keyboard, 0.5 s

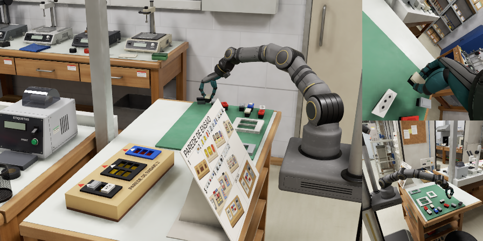R 118 707 2031, 0 100 1, -95 0 31, 19, tips 13 23 104, 17 55 105, 4 55 105. Base. Camera 793, 0 38 93, 100 0 0

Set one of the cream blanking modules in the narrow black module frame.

> w1 x15 B 1 61 0.0
